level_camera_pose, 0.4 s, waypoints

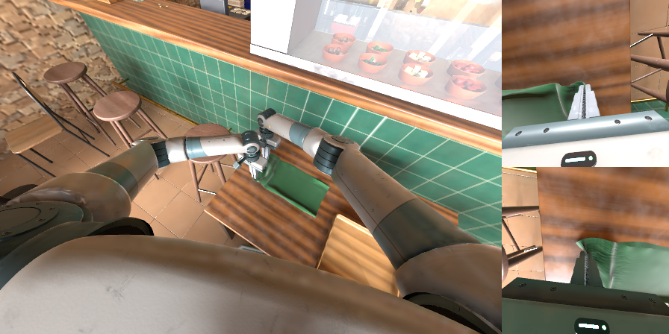R 82 750 530, 4 100 -9, 82 -9 -57, 4. L 21 746 418, 9 100 0, -81 7 58, 3. Base. Camera 1544, 0 85 53, 100 0 0
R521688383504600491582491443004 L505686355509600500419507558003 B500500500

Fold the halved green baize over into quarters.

R522685381504599491582491443004 L506683354508600501419506558005 B500500501
